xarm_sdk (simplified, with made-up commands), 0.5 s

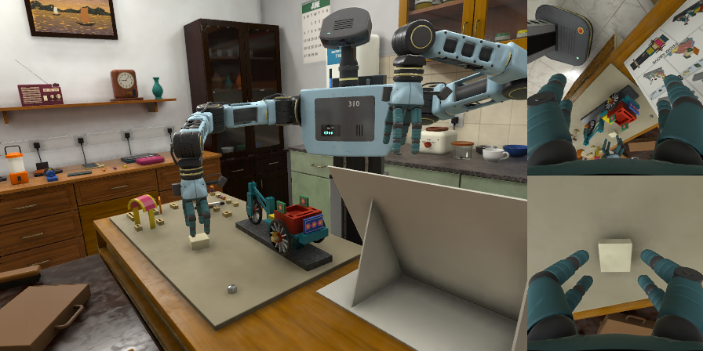R 562 -281 71, 0 0 -100, 66 75 0, 60, tips 19 -38 131, 19 38 131, -19 38 131, -19 -38 131. L 415 208 281, 3 -8 -100, 95 30 0, 112, tips 19 66 131, 19 -66 131, -19 -66 131, -19 66 131. Base. Camera 1230 300 404, -85 -47 -23, -47 88 -6
right.set_servo_cartesian([561.5, -280.7, 71.2, -179.8, 0.0, 138.8])
right.set_gripper_position(458)
right.move_thumb(18.6, -38.4, 130.9)
right.move_index(18.6, 38.0, 131.2)
right.move_middle(-18.6, 38.3, 131.0)
right.move_ring(-18.6, -38.2, 131.0)
left.set_servo_cartesian([415.0, 207.7, 280.6, 180.0, 4.9, 107.5])
left.set_gripper_position(850)
left.move_thumb(18.6, 65.9, 130.9)
left.move_index(18.6, -65.8, 131.3)
left.move_middle(-18.6, -66.1, 130.9)
left.move_ring(-18.6, 66.3, 131.3)
base.move(0.0, 0.0, 0.0)

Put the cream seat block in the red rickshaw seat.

right.set_servo_cartesian([561.8, -280.7, 57.9, -180.0, -0.5, 139.3])
right.set_gripper_position(462)
right.move_thumb(18.6, -38.4, 130.8)
right.move_index(18.6, 38.4, 131.2)
right.move_middle(-18.6, 38.6, 131.1)
right.move_ring(-18.6, -38.6, 131.0)
left.set_servo_cartesian([415.0, 207.5, 280.6, 179.9, 4.9, 107.5])
left.move_thumb(18.6, 66.0, 130.8)
left.move_index(18.6, -65.9, 131.2)
left.move_middle(-18.6, -66.2, 130.7)
left.move_ring(-18.6, 66.4, 131.3)
